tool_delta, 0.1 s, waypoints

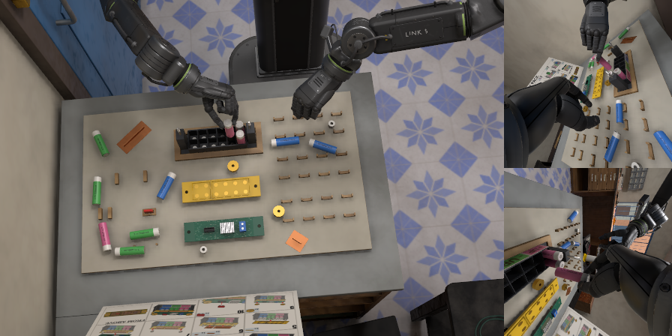R -122 1223 519, 21 68 -70, 96 -2 27, 5, tips 13 28 104, 13 53 105, 6 38 53, -9 35 47, -18 35 43. L 45 1222 541, -10 97 -20, 79 20 58, 11, tips 13 -23 105, 13 -56 106, 6 -37 62, -8 -33 56, -18 -33 50. Base. Camera 1364, -5 95 32, 100 6 0

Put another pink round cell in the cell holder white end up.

R515500513500499500495t502517494i503482493m500500500r500500500l501499501 L500500500500500500499t500500500i500500500m500500500r500500500l500500500 B500500500
